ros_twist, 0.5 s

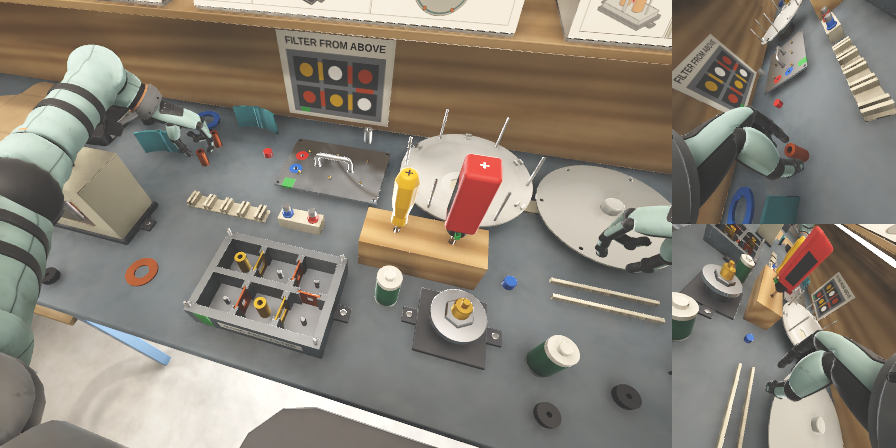R 457 -257 954, 0 0 -100, 46 89 0, 12, tips 12 22 105, 13 57 106, 6 36 62. L 572 474 888, 0 0 -100, -51 86 0, 18, tips 13 -18 104, 13 -60 105, 6 -37 62. Base. Head 17 46. Camera 141 24 1348, 56 20 -80, 28 -96 -4

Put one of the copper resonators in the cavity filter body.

right_twist: {linear: {x: 0.000, y: 0.000, z: 0.000}, angular: {x: 0.00, y: 0.00, z: 0.00}}
right_gripper: {position: 0.012}
right_thumb: {thumb_x: 0.000, thumb_y: 0.000, thumb_z: 0.000}
right_index: {index_x: 0.000, index_y: 0.000, index_z: 0.000}
right_middle: {middle_x: 0.000, middle_y: 0.000, middle_z: 0.000}
left_twist: {linear: {x: 0.001, y: 0.001, z: -0.009}, angular: {x: 0.00, y: 0.00, z: 0.00}}
left_gripper: {position: 0.014}
left_thumb: {thumb_x: -0.001, thumb_y: -0.009, thumb_z: 0.000}
left_index: {index_x: 0.000, index_y: 0.004, index_z: 0.000}
left_middle: {middle_x: 0.000, middle_y: 0.000, middle_z: 0.000}
cmd_vel: {linear: {x: 0.000, y: 0.000}, angular: {z: 0.000}}
head: {pan: 0.00, tilt: 0.00}
